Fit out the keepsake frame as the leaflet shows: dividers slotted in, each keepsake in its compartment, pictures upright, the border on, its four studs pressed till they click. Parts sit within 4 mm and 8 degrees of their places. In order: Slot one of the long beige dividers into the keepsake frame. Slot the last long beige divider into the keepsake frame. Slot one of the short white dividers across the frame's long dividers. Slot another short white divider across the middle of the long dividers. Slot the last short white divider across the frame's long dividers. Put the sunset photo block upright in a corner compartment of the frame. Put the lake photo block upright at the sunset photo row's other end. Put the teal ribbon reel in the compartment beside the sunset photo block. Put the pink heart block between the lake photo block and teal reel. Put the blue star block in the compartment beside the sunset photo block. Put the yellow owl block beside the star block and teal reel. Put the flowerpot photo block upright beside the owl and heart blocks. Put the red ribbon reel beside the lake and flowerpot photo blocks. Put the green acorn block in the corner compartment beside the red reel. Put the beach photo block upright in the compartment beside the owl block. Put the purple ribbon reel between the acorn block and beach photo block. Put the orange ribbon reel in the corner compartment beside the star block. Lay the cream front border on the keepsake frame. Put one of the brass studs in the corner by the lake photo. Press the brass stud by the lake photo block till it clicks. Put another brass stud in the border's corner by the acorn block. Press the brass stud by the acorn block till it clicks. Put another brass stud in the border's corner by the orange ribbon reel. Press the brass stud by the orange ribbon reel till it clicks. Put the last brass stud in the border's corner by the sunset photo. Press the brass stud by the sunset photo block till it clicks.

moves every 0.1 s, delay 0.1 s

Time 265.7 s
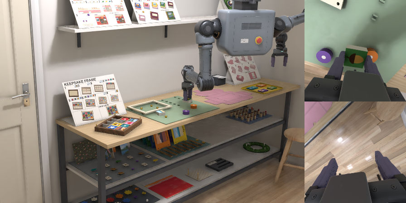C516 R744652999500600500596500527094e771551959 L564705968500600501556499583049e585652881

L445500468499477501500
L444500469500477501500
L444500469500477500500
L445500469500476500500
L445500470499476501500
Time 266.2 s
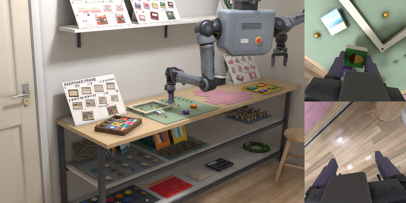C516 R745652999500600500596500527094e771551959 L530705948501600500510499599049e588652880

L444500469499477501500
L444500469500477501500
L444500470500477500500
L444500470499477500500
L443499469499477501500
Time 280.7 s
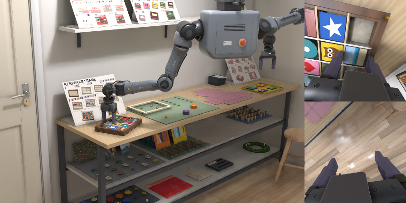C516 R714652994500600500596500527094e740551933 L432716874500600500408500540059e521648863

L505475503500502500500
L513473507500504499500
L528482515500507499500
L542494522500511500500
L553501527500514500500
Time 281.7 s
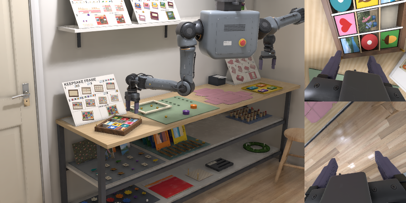C516 R714652994500600500596500527094e740551933 L475705896500600500431500573066e555652854

L556500531500516500500
L558501530500516499500e520495481
L557501530501515499500
L557500531501515499500
L557500531500516500500
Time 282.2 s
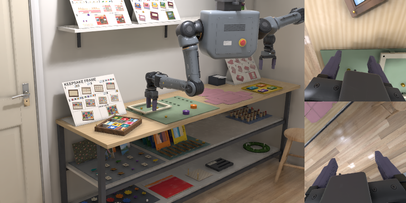C516 R714652994500600500596500527094e740551933 L504705911500600500453500588066e563650844

L557501531500516500500
L557501531500515499500
L558501531500515499500
L558501531500516499500
L556501530500516499500
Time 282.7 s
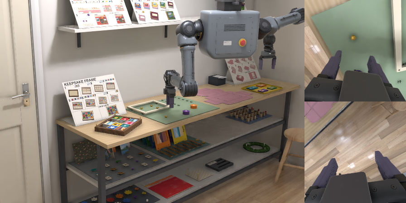C516 R714652994500600500596500527094e740551933 L536705928500600499481501598066e555650839

L554501530501515500500
L549503527501513500500
L535510519500510499500
L522517512500506499500
L510517506
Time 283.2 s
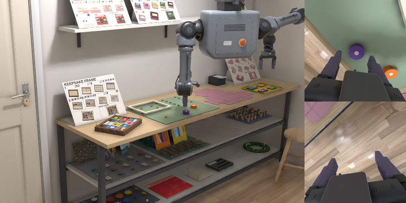C516 R714652994500600500596500527094e740551933 L562709942500600500505500600066e549652852

L502512502500501500500
L500506500
L500502500
hold
hold
L500505500
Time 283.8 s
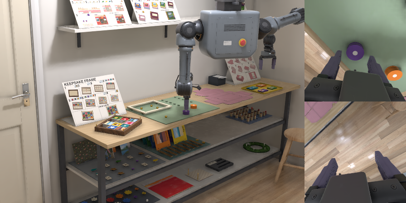C516 R714652994500600500596500527094e740551933 L562712942500600500506500600066e549652853

L500511500
L499515500
L499515500500500500460
L500511500500500500460
L500506500500500500460
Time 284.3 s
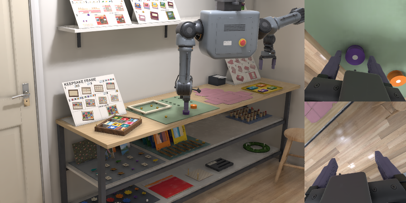C516 R714652994500600500596500527094e740551933 L562718942500600500506500600066e549652853

L500502500
L500501500500500500460
L500500500500500500490
L500500500500500500490
L500500500500500500490
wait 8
L500492500
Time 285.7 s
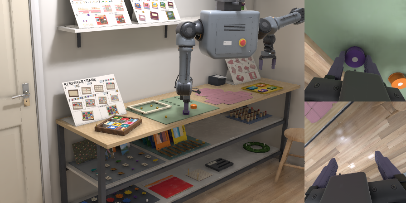C516 R714652994500600500596500527094e740551933 L562720942500600500506500600049e549652854

L499483500
L497473499
L492467496
L480475490500500500500
L467487485500501500500e508499483
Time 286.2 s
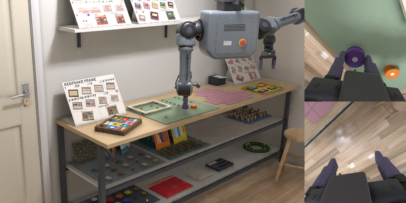C516 R714652994500600500596500527094e740551933 L559707941500600500506500600049e549652851

L454496479
L446499476500501500500
L443500475
L443500475500501501500
L443500475500502501500
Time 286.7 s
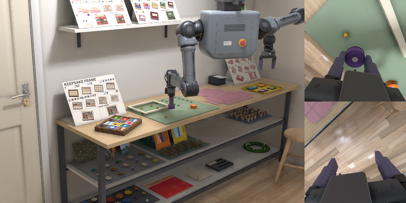C516 R714652994500600500596500527094e741551933 L532705929501600500508500600049e557651842

L442500474
L442500475499501501500
L442500476499501501500
L442500476
L443500475500501500500
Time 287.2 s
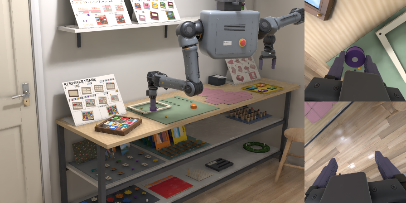C516 R714652994500600500596500527094e741551933 L500705914501600500510500599049e562651848

L443500475500502501500
L442500476
L442500475500501501500
L442499475500501500500
L442499476499502500500
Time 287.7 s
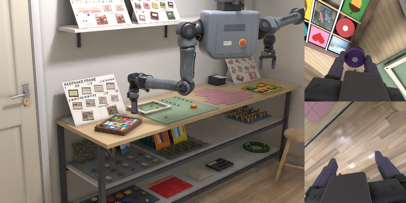C516 R714652994500600500596500527094e741551933 L466706899501600500513500599049e548653862

L442499476
L447499477500501501500
L454500480
L468502487
L481503493
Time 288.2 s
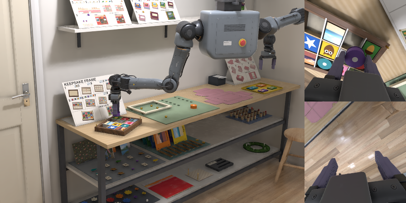C516 R714652994500600500596500527094e741551933 L439706888500600500515500599049e526649864

L493507497
L498508499
L501505500
hold
hold
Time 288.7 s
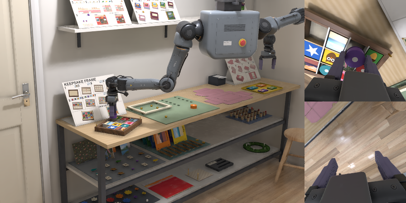C516 R714652994500600500596500527094e740551933 L438708887500600500515500599049e524649864

hold
L499504500
L499509500
L500510500
L500509500
L500509500
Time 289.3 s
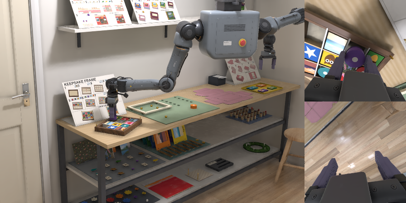C516 R714652994500600500596500527094e740551933 L438711887500600500515500599049e524649863

L500509499
L500509499
L500508500500501500510
L500505501
L500503501
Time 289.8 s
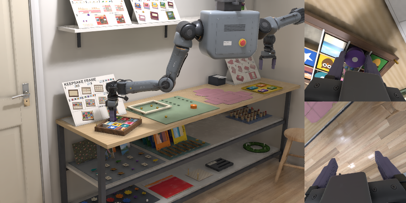C516 R714652994500600500596500527094e740551933 L438716887500600500515500599049e523648862

L500502500
hold
hold
hold
L500492500
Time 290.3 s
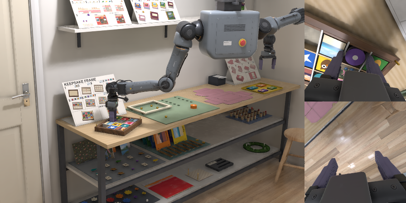C516 R714652994500600500596500527094e740551933 L438717887500600500516500599058e523648862

L500483501500500500507
L504475503
L511473507
L525482515500499500500
L537492524
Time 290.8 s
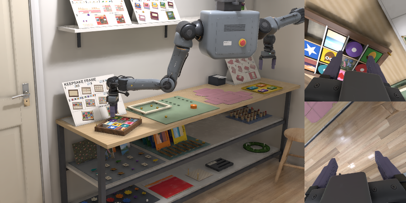C516 R714652994500600500596500527094e740551933 L440707888500600500516500599066e527649864

L547499530500499499500
L551500533
L553501534500499500500e534503497
L553501534e530502495
L552500534501499499500e526501491
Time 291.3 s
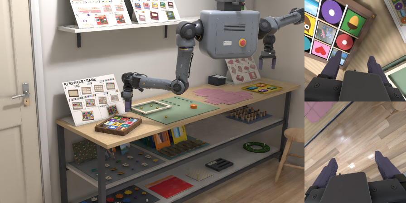C516 R714652994500600500596500527094e740551933 L468705906499600500513500599066e548653862

L552500534e521500488
L553501534500499499500e515499488
L552501534500499500500e509500489
L552500534500499500500
L552500534
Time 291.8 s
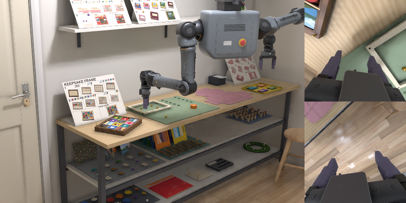C516 R714652994500600500596500527094e740551933 L494705923500600500512500599066e554652856

L552500534501499499500
L552500534
L553500534500499500500
L552500535500499500500
L552500535
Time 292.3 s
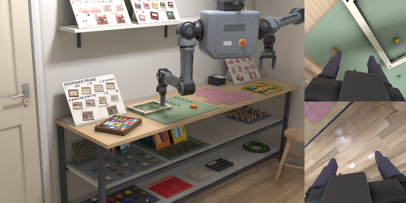C516 R714652994500600500596500527094e740551933 L524705942500600500510500600066e552653856

L552500535500499499500
L552500534
L552500534501499500500
L552500534501499500500
L552500534
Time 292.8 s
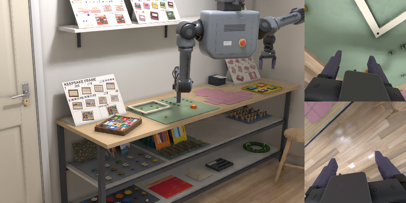C516 R714652994500600500596500527094e740551933 L556706962500600500508500600066e551651874

L550500533500499499500
L544502528
L531509520
L519515512501499500500
L508515505
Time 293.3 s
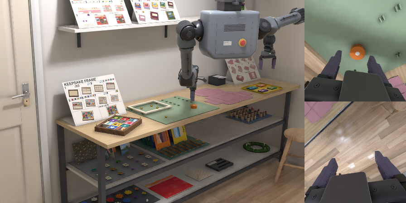C516 R714652994500600500596500527094e740551933 L578708977500600500506500600066e558646890

L502512501
L500506501
hold
hold
hold
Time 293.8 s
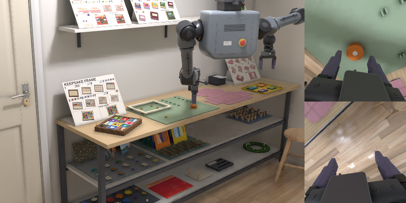C516 R714652994500600500596500527094e740551933 L580712978500600500506500600066e559646891

L500505499
L500511499
L500515500
L500515500500501500460
L500511500500501500460
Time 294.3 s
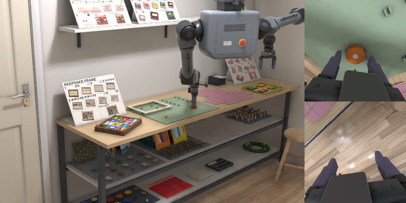C516 R714652994500600500596500527094e740551933 L580718978500600500506500600066e559645891

L499506500500500500460
L499502500500500500460
L500501500500500500460
L500501500500500500490
L500501500500500500490
L500501500500500500490
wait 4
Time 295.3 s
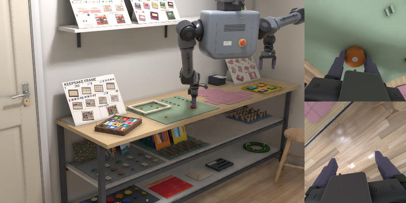C516 R714652994500600500596500527094e740551933 L579720978500600500506500600049e559645892

hold
L500493499
L500483499
L497472498
L492467495
L482476486
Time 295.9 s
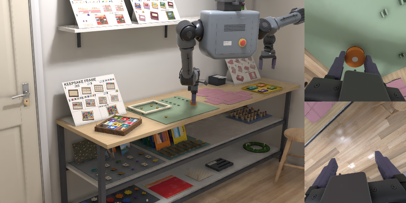C516 R714652994500600500596500527094e740551933 L578709977500600501506499600049e557647888

L470488476
L459496467499501500500
L452500463
L450501461
L450501461500501500500
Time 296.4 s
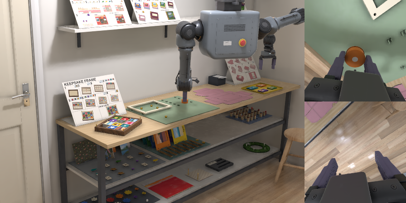C516 R714652994500600500596500527094e741551933 L558705962500600500507500600049e551651874

L450500462e501502463
L450500462e506500468
L450501462499501501500
L450501461
L450500461500501500500
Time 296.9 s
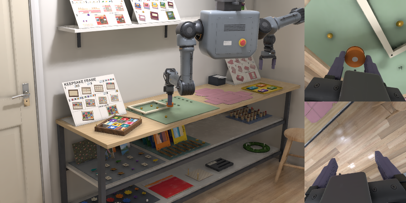C516 R714652994500600500596500527094e740551933 L531706940500600500509500600049e552652854

L451500462
L451500462
L450500462500501501500
L450500463
L450500463
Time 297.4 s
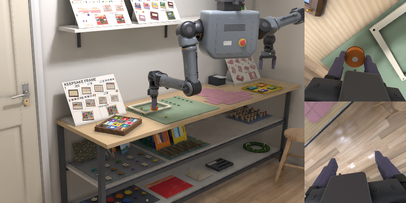C516 R714652994500600500596500527094e740551933 L500705917501600501511499599049e561651850

L450500463499501501500
L450500463
L450500463500501500500
L450500463500501500500
L450500463
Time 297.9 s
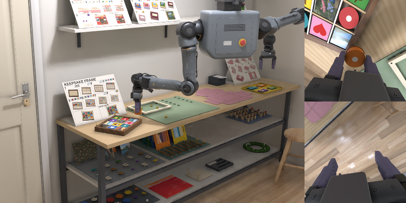C516 R714652994500600500596500527094e740551933 L475706897501600501513499599049e558652857

L449500463
L449499463500501500500
L450499463
L450500463500501501500
L450500463
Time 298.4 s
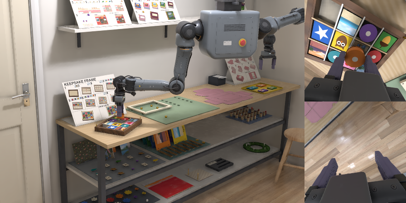C516 R714652994500600500596500527094e740551933 L448706876501600500514499599049e538652862

L453499466499501501500
L460499470
L473501479500501500500
L485504489
L494507497
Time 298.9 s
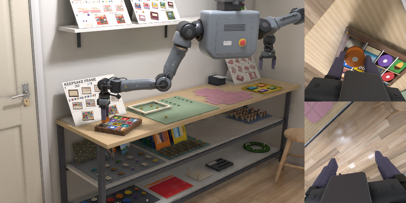C516 R714652994500600500596500527094e740551933 L426706860501600500516500599049e516645858

L498508499
L500505500
hold
hold
hold
L500504500500500499500
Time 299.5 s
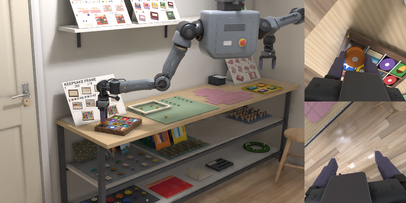C516 R714652994500600500596500527094e740551933 L426708860500600500516500599049e515645857

L500508500499499498500
L500509501
L500509500500500499500
L500509500
L499509500
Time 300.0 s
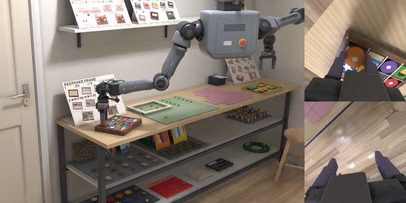C516 R714652994500600500596500527094e740551933 L426713860503600499515500599049e513644856

L500509500
L501508500500500500510
L500506500
L500503500
L500501500
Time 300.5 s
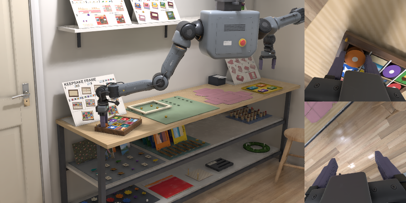C516 R714652994500600500596500527094e740551933 L426717860503600500515500599049e513644856

hold
hold
hold
L500492500
L501483501500500500477
L503476504500499500500
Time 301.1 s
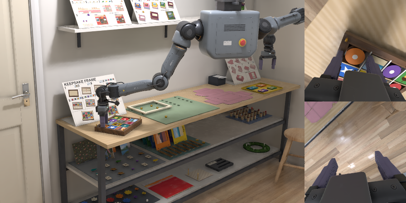C516 R714652994500600500596500527094e740551933 L426716860503600500515500599059e513644856

L509474509500497500500
L519481521500494500500
L530493533500491500500
L539499542500489500500
L543501545500488500500
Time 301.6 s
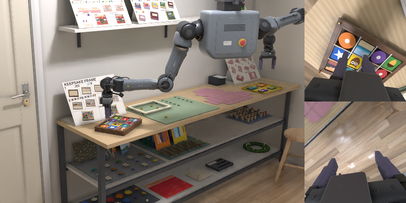C516 R714652994500600500596500527094e740551933 L434705869502600500507500600036e523648861

L543501546500488500500
L542500546500488500500
L542500546500488500500
L543501546500488500500
L543501546501487500500e521502498
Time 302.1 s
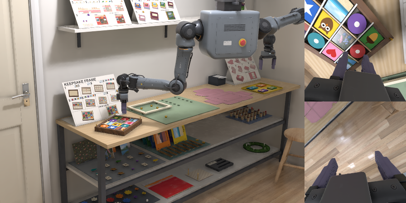C516 R714652994500600500596500527094e740551933 L458705894501600500483501599036e541652861

L543500546501487500500e517501498
L542500546500488500500e510501496
L542500546500488500500
L542500545500488500500
L542500546500488500500
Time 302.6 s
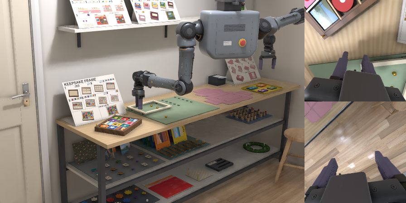C516 R714652994500600500596500527094e740551933 L482705920500600500460500592036e548653859

L542500546500487500500
L542500545501487500500
L540501543501489500500
L536503538500490500500
L526510528500492500500
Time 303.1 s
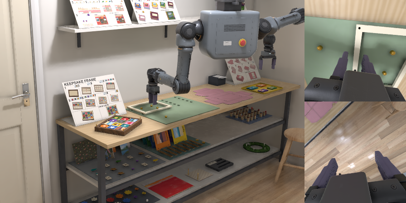C516 R714652994500600500596500527094e740551933 L505706944500600500440500580036e545652863

L516516517500496500500
L507515507501498499500
L502511502
L500506500500500500500
L500502500
